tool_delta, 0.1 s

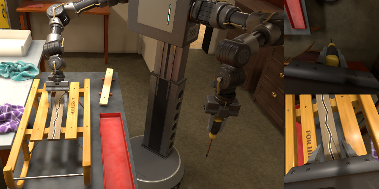R -351 818 1121, 10 82 -57, -99 0 -17, 63. L 315 608 766, 0 100 0, 100 0 -7, 29. Base. Camera 1744, 5 54 84, 100 -8 0

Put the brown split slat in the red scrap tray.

R499499500500500500460 L500500500500500500471 B500500500
